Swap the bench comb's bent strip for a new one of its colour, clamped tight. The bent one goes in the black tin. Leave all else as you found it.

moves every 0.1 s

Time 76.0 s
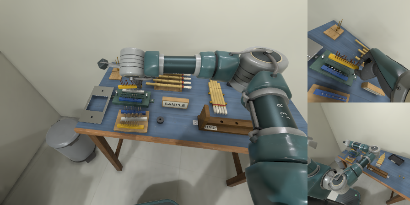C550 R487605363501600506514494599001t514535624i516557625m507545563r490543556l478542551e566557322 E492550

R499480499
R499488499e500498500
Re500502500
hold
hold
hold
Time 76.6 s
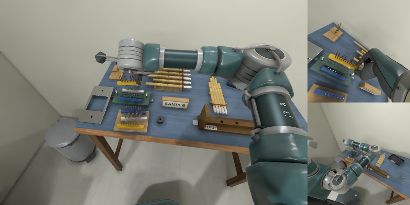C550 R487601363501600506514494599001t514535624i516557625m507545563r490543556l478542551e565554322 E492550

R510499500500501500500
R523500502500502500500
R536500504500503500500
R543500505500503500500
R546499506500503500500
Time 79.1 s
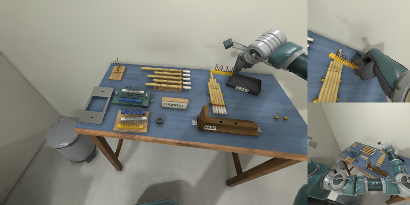C550 R598603379503600505543494590001t515535624i516557625m507545563r490543556l478542551e618558277 E492550

R546500506501504500500
R546499505501504500500
R546499505501504500500
R545500506500504500500
R542502505500503500500
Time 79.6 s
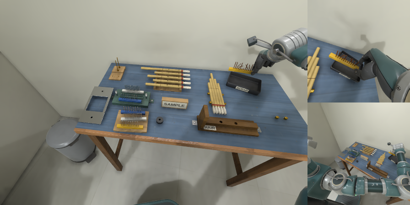C550 R622603382503600505549494587001t515535624i516557625m507545563r490543556l478542551e619558275 E492550

R535506504501502499500
R528510503
R520511502
R513509502
R506505500
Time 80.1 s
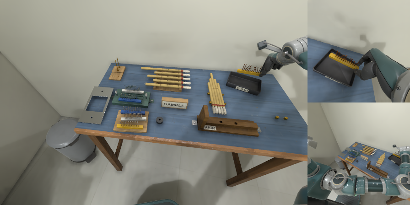C550 R634608384503600506550493586001t515535624i516557625m507545563r490543556l478542551e618559276 E492550

hold
hold
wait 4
R499498498
hold
hold
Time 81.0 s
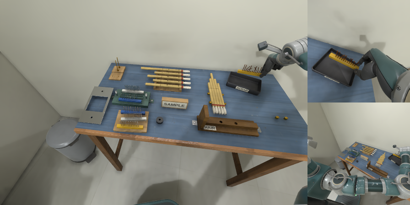C550 R634608383504600506550493586001t515535624i516557625m507545563r490543556l478542551e618559276 E492550

hold
R500508501
R501517502
R501526502
R500529500
R499531499500500501500e497505507
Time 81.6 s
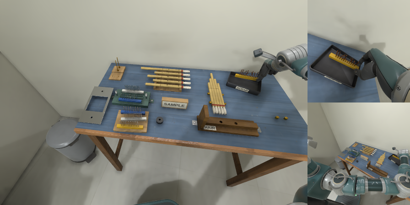C550 R635618384504600506550493586001t515535624i516557625m507545563r490543556l478542551e617561277 E492550

R499528499
R499520499
R499513499
R499507499
R499505499t501514495i502487495
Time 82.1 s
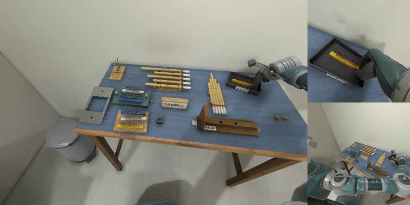C550 R635628384503600506550494586001t515535624i516557625m507545563r490543556l478542551e616563279 E492550

Rt501505499i501495499
Rt500499500i500501500
Rt500498500i500501500
Rt500498500i500502500
Rt500498500
Rt500497500i499502499
Rt500496500
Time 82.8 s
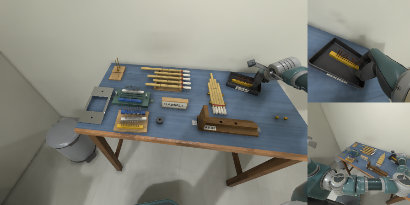C550 R635628385503600506550494586004t515533623i516561625m507545563r490543556l478542551e616564279 E492550

hold
Rt500496501
Rt500496501
hold
Rt501496501
hold
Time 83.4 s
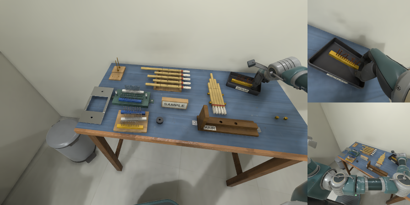C550 R635629385503600506550494586007t515532623i515562624m507545563r490543556l478542551e616564279 E492550

Rt500496501
Rt500496501
Rt500496501
hold
Rt500496501
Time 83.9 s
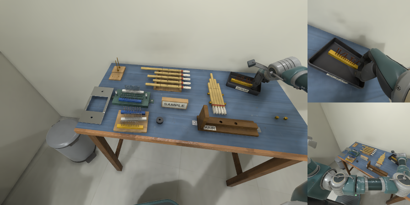C550 R635628385503600506550494586007t515531623i515562624m507545563r490543556l478542551e616563279 E492550

hold
Rt500496501
hold
hold
hold
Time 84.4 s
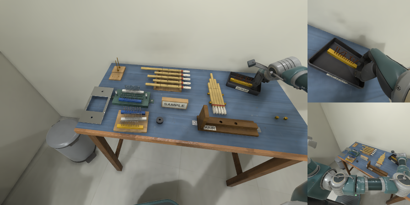C550 R635628385503600506550494586008t515530624i515562624m507545563r490543556l478542551e616563279 E492550

hold
hold
hold
Rt500497501
hold
hold
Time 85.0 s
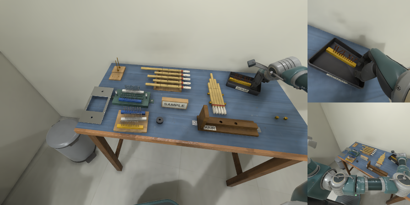C550 R635628385502600506550494586008t515530624i515562624m507545563r490543556l478542551e616563279 E492550

R499496498
R499489498
R499474498500500499500t500499500m500500501
R499460498t500502500i500501501m500501503r500499502l500499501
R498450498i500502501m500499506r500498506l501498505
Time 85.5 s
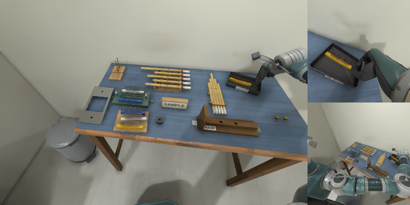C550 R635617384503600506550494586010t515529624i515563625m507546565r490543557l478541551e617561278 E492550

R495448497501500500500m500497506r500498504l500498504
R484453492503499499500m499498506r500498507l501499506
R472461486505498498500m499501503
R459475479507497496500m499501504r500499505l501499504
R450486476509497496500m500500502r500500502l500500502
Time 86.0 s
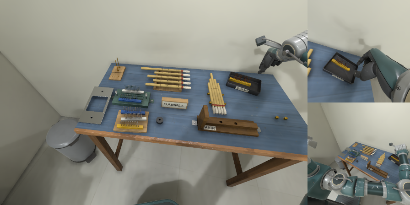C550 R622598379507599514547484587009t515530625i516564625m506544572r490540565l479539559e621558270 E492550

R446495474510497496500t500499500m500500502r500500502
R445496474510496496500m500500501r500500501l500500501
R445497475509496496500m500500501
R445497475507496497500
R446498476503496498500
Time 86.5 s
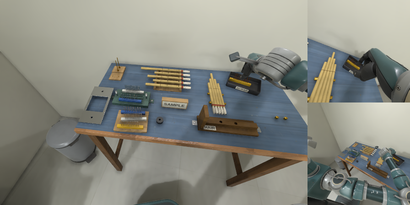C550 R595596367512595530540468586010t515529625i516564625m506544574r490540566l478539560e624558261 E492550

R446498476500496500500
R446499477496495501500
R446499477492495502500
R446500477490495503500
R447500478489495504500
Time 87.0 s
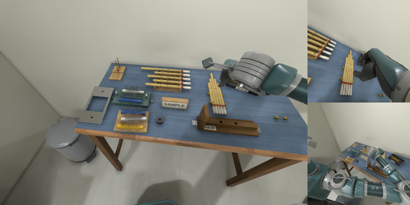C550 R568596356507597521534478591010t515529625i516564625m506544574r490540566l478539560e621559269 E492550

R447501478489495504500
R447501477489495504500
R447502477491495503500
R447503477493496502500
R447504477495496501500
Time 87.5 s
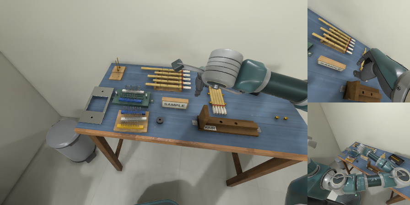C550 R542598344501600506528494596010t515529625i516564625m506544574r490540566l478539560e613560286 E492550

R447504477497496500500
R447506477499495500500
R448507476500495500500
R448507476500496500500
R448507476500496500500
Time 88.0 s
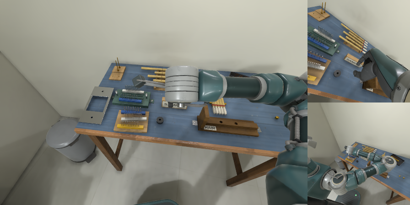C550 R516601333501600505520495598010t515529625i516564625m506544574r490540566l478539560e595563306 E492550

R447507477501495499500
R448507477501495499500
R454509479
R461511481
R471511486500499500500
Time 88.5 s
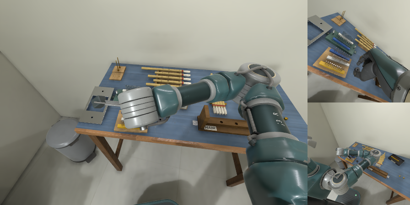C550 R493605322501600506515494599010t515529625i516564625m506544574r490540566l478539560e568567321 E492550

R480509491
R490505495
hold
hold
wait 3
R499500500
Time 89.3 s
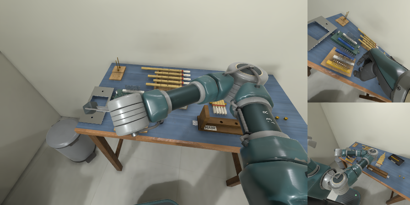C550 R490607321501600506514494599010t515529625i516564625m506544574r490540566l478539560e562568322 E492550

hold
hold
hold
R500508500500498500500e507487500
R501518500500496500500e509483499
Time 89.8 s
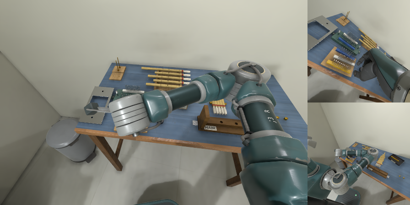C550 R490609322501600506512494599010t515529625i516564625m506544574r490540566l478539560e562566322 E492550

R501525501500495500500e510484499
R500529500e504488500
R500529500e500490501
R499526499e497493502
R499520499e496495501
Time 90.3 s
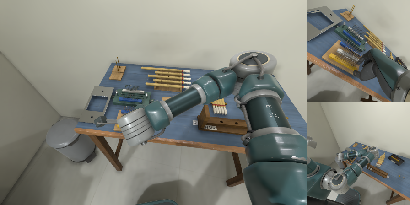C550 R490622322501600506509494599010t515529625i516564625m506544574r490540566l478539560e563559323 E492550

R499513499e497497501
R499507499e499496501
R500506499e501502500
R500502499
hold
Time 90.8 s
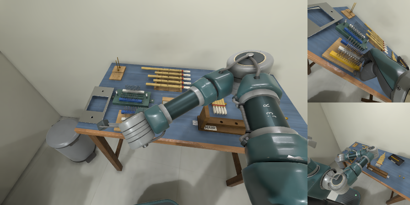C550 R490626322500600506509494599009t516529625i516564625m506544574r490540566l478539560e562559323 E492550

R499500499
Rt500503500i500497500
Rt499505500i500495500
hold
Rt500506500i501494500
Rt500501500i501495500
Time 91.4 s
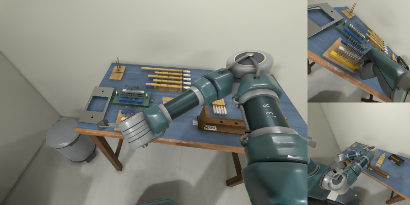C550 R490626322500600506509494599003t515533625i516559626m506544574r490540566l478539560e562559323 E492550

Ri500494500
Rt501509497i501493497r500500499l500500499
Rt501518494i502487494m500500497r500500497l501500497
Rt503525491i504482491
Rt502523491i503482492m500500497r500500497
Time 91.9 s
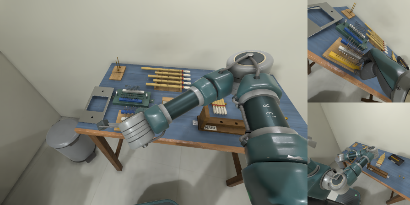C550 R490626322500600506509494599001t515534624i519556625m506544571r490540564l479539557e562559323 E492550

Rt502522492m500500497r500500497l501501497
Rt503521492m500500497
Rm500500497r500500497
Rm500500497r500500497l500500498
R499498499
R499495499t505521492m500500497r500501497l500500498
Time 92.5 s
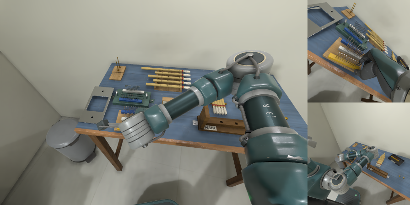C550 R490626322501600506509494599001t514535624i516557625m506544567r490540559l479540553e562559323 E492550

R499488499
R500480498m500500497l500501498
R499473499
R499468499m500501498r499501499
R499466499
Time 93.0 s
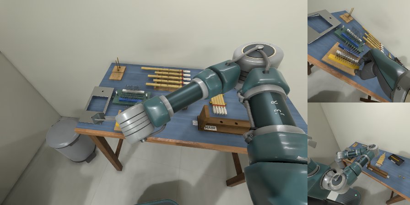C550 R490616322501600506509494599001t514535624i516557625m506544564r490541557l479541551e563553322 E492550

R500465498e504468496
R500468499r500502499l500501500e502465494
R499474499e503473495
R499484499
R499492499
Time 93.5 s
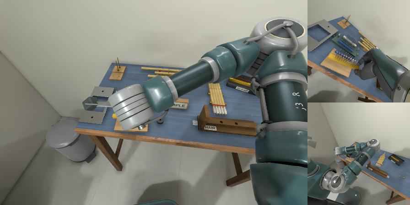C550 R490602322500600506509494599001t515535624i516557625m506545563r490543556l478542551e564540321 E492550

hold
hold
hold
hold
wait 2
R500500498
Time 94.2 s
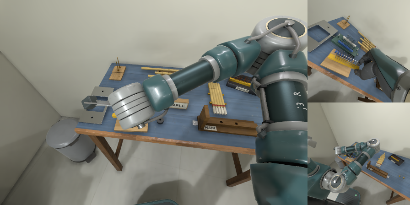C550 R490602322500600506509494599001t514535624i516557625m506545563r490543556l478542551e564540320 E492550

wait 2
R499500499
hold
R499500504
R498500512501501500500
R498500522501502501500
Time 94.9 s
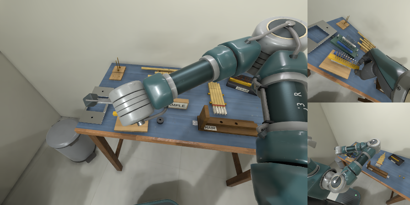C550 R490602325501600507510493599001t515535624i516557625m506545563r490543556l478542551e565541320 E492550

R497501530502503502500
R497501535502504503500
R497501536503504503500
R497500536503503502500
R497500535503503502500
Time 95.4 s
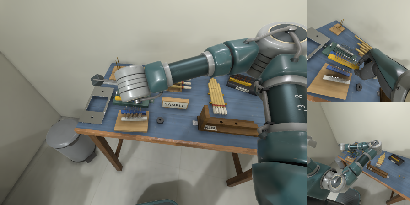C550 R489603343497599510516490598001t515535624i516557625m506545563r490543556l478542551e567543320 E492550

R497501535502504502500
R497503534502504502500
R497507530502502502500
R497510525
R498511520
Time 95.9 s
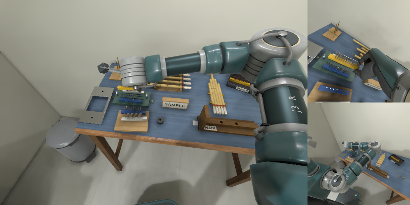C550 R488606359495599512520489597001t515535624i516557625m506545563r490543556l478542551e567546321 E492550

R499510515t505521492
R499507509
R499503503
R499500500
hold
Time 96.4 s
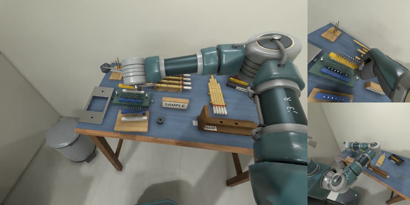C550 R488609363495599513520489597001t516535624i516557625m506545563r490543556l478542551e566548321 E492550

hold
R500503499503499500500
R500507498505498499500
R500514497504498499500
R499518498
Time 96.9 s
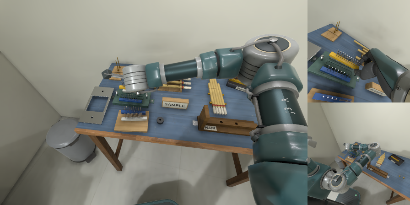C550 R488613362496598517518484597001t516535624i516557625m506545563r490543556l478542551e566549321 E492550

R499521499
R499519499
R499517499
R499513499
R499509499
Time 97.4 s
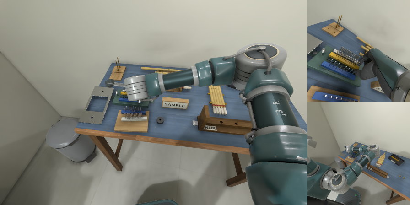C550 R488622362496598517518484597001t516535624i516557625m506545563r490543556l478542551e565554322 E492550

R499506499501499499500
R499503499500497498500
R499501499500494498500
R500500499500492499500
R499500499500492500500
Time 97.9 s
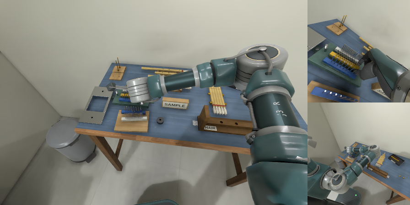C550 R488624362496598517509483598001t516535624i516557625m506545563r490543556l478542551e566555322 E492550

R498500499500494501500
R496500500
R497501499500500502500
R497502499500502503500
R498502497500503503500
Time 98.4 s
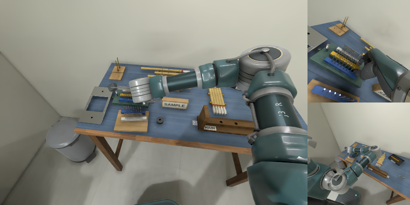C550 R487624363493598517507484598001t516535624i516557625m506545563r490543556l478542551e567555321 E492550

R498502497498504502500
R499502499494504502500
R499502500491504502500
R499501500493502502500
hold
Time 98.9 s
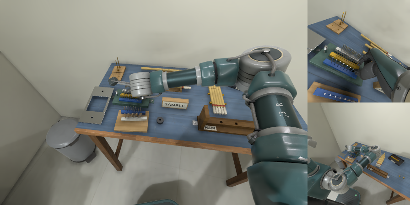C550 R487624362491599508513493599001t515535624i516557625m506545563r490543556l478542551e567556321 E492550

hold
Rt502515495i502485494
Rt501505499i501495499
Rt500499500i500501500
Rt500499500i500501500
Rt501498500i500501500
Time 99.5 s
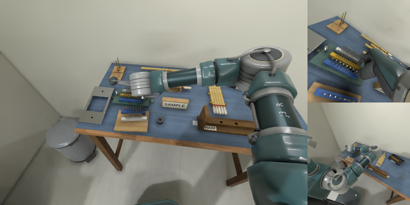C550 R487624362490599508513493599003t515534624i516560626m506545563r490543556l478542551e568556321 E492550

Rt501498500
Ri500500499
Rt501497500
hold
R502500498
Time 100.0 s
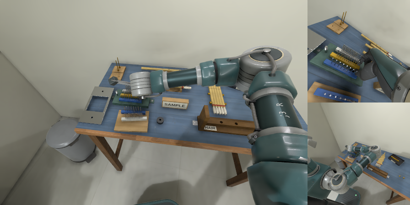C550 R487624362490599508513493599003t515535623i516561625m506545563r490543556l478542551e568556321 E492550

R504499498t502496501i500499500
R507497498t500499500i500498499m500498511r500497510l501497508
R508494498t499505499i501493498m500498509r500497508l501498507
R505487498t500511497i502488496m500500504r500499503l501499503
R501478498t501515495i502486495m500500497l501501498
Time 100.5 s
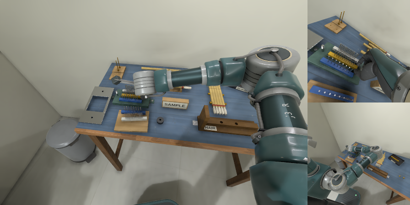C550 R490622362490599508513494599001t516535623i516559624m506543571r490540563l479540557e571554320 E492550

R499469499t501513496i502488496m500500497r500500497
R499465499t501511497i502489497m500500497r500500497l500500498
R499469499500500499500t501510497i502491497m500500497l500500498
R499478499t501507498i501493498r500501497l500500498e501485498
R499489499t501505498i500495498m500500497l500501498
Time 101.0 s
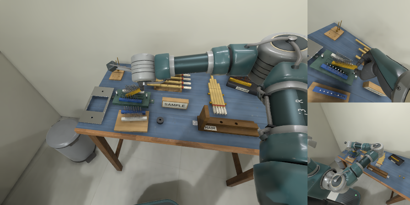C550 R490608362491599508513493599001t516535623i516559625m507543566r490541559l479540553e572547319 E492550

Rt501503499i500497499m500501498
Rt501501500i500499500m500501500r500501500
Rm500500502r500500501l500500501
Rt500501500i500499500m500500503r500500502l501499502
Rt500499500i500501500m500500503
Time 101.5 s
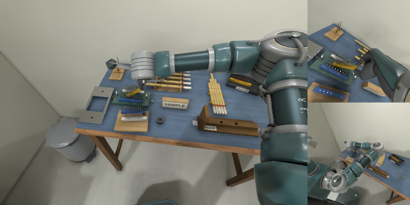C550 R490607362491599508513494599002t516534624i516560625m507544566r490542558l478541553e572545319 E492550

Rt499490502i500512502m499498511r500500502
Rt500478503i501523503m498506535r500500502l500500501
Rt499464501i503535501m498539554r500499504l500500503
Rt500463498i505528499m499556548r500499505l500499504
Ri506521497m501551525r500499505l500499504
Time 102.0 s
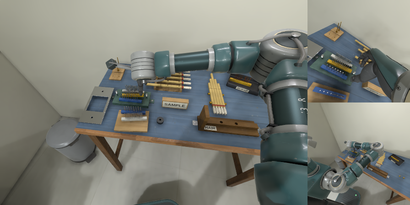C550 R490607362491599508513494599067t515501626i518594627m504573621r490541563l479540557e572546319 E492550

Rt500486497i505512497m503528504r500500502
Rm502515499r500500501l500500502
hold
hold
Rm500502500
